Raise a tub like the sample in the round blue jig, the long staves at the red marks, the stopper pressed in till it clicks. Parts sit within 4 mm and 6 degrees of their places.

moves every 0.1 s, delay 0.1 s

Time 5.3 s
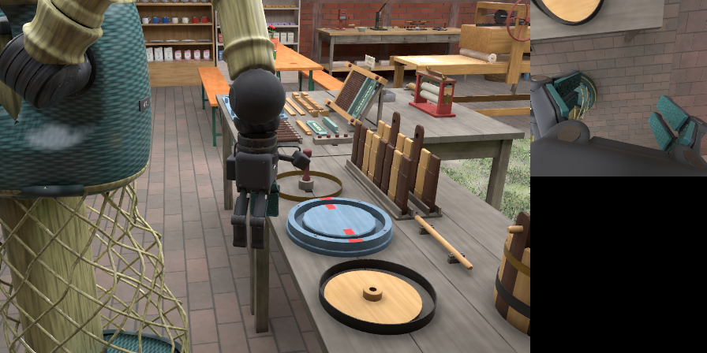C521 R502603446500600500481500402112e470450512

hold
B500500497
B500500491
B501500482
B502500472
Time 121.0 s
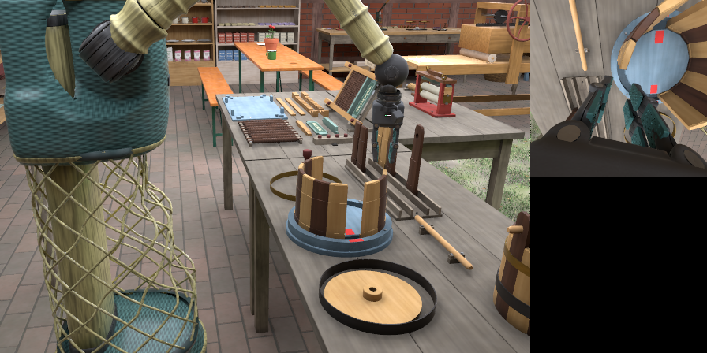C521 R587615590501600500401501515034e505470603

R502497560500494500500e496502534
R502497562500494500500e495504534
R502498562500494500500
R502498562500493500500
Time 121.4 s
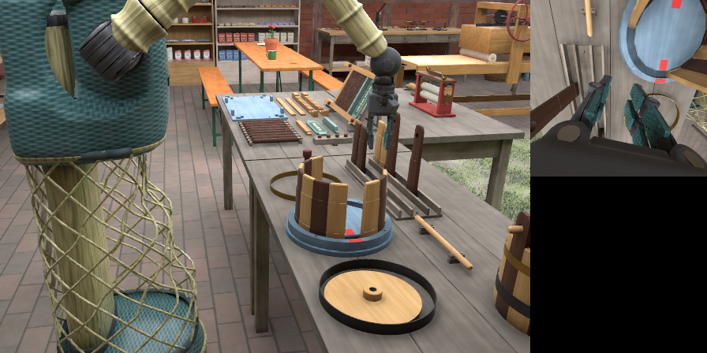C521 R589613615501600500400501507034e503471618

R502498561500494500500
R503498562501494500500
R502498562501494500500e499509519
R502499561500494500500e503509508
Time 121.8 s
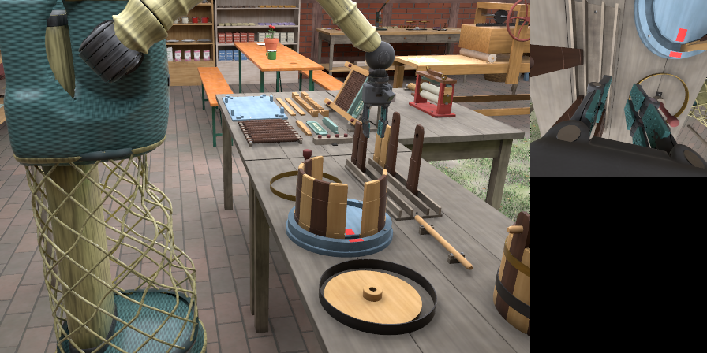C521 R590613642501600500400501497034e501475633

R502499559500494500500e506510503
R503499557501494500500e507513505
R502500553501495500500e507514505
R501500547501495500500e507514505
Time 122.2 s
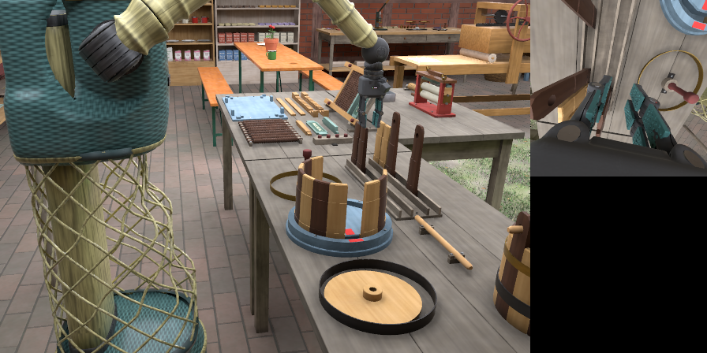C521 R592612669500600500401500488034e503480637

R501502538501496500500e507514503
R501503529500497499500e508513500
R500506517e506510500
R500506508e503506501
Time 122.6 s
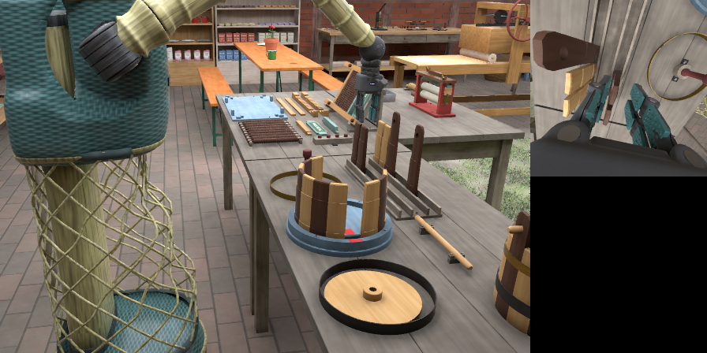C521 R592613686500600499402500482034e506486639

R500505503501500500500e502504501
hold
R500501499
hold
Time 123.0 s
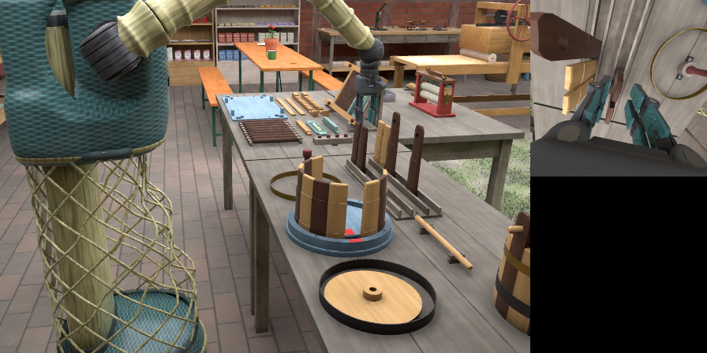C521 R593615688501600500402500481034e507488640

hold
hold
R500510500
R500520500
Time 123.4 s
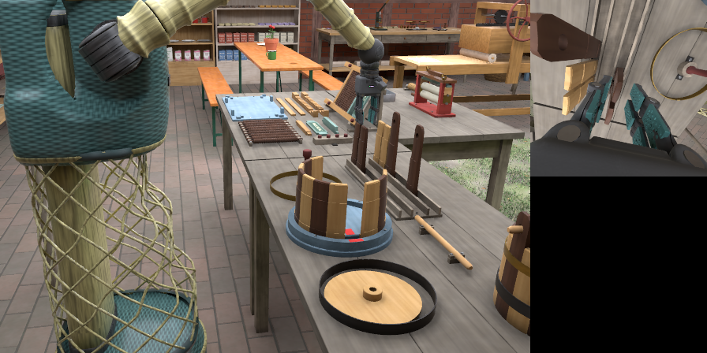C521 R593615688501600500402501481034e507488639

R500524500
R501520500
R500514500
R499507500
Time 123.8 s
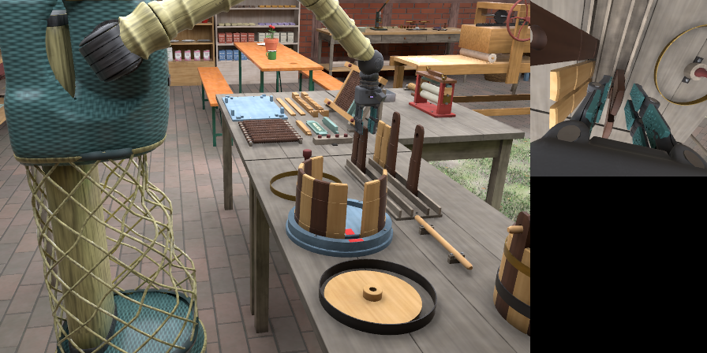C521 R593625688500600500402500481034e509493641

hold
hold
R500500500500500500466
hold
